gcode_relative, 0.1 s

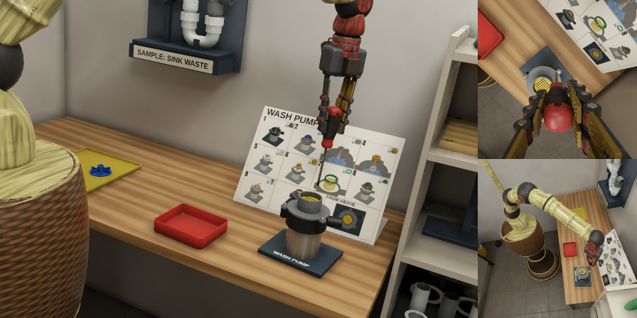R 546 -523 331, 0 1 -100, 70 -72 -1, 30. Base. Camera -635 -738 666, 88 32 -36, 38 -92 11

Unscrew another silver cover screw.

G91 G1 X-0.5 Y-2.0 Z-0.1 A-0.2 B-0.1 C-12.4 S21.0
